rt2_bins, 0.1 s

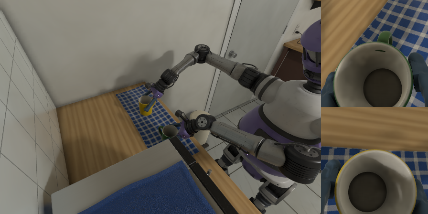R 569 -512 95, 66 -14 -74, -21 -98 0, 88. L 557 -263 81, 50 -55 -67, -74 -67 0, 88. Camera 865 162 744, -38 -63 -68, -87 50 2

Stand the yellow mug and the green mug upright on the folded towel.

0 125 126 122 129 129 127 115 127 127 126 128 128 128 116
